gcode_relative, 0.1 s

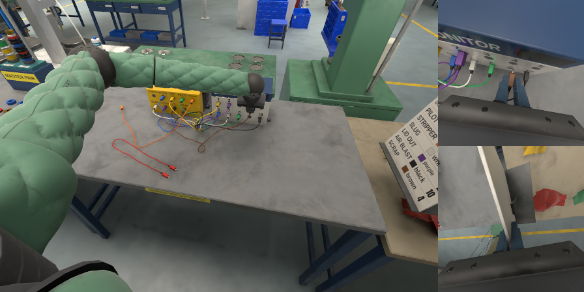R 775 -479 379, -3 20 -98, 13 -97 -20, 4. L 931 152 116, 51 6 -86, 13 -99 0, 12. Base. Head 19 45. Camera 144 23 669, 66 24 -71, 33 -94 -1

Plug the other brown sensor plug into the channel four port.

T1 G91 G1 X0.0 Y0.0 Z0.0 A0.0 B0.0 C0.0 S0.0
T2 G91 G1 X0.0 Y0.0 Z0.0 A0.0 B0.0 C0.0 S0.0
